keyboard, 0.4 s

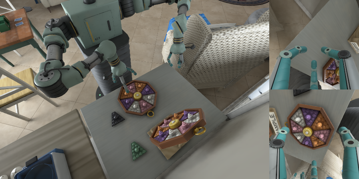R -77 617 437, 28 95 -15, -18 20 96, 142, tips 0 -82 147, 71 41 147, -71 41 147. L 271 628 583, 12 93 -36, 29 -38 -88, 46, tips 0 31 146, 27 -16 147, -27 -16 147. Base. Camera 763, -3 85 52, 100 3 0

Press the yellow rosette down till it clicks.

R> a1 r9 L> d1 x1
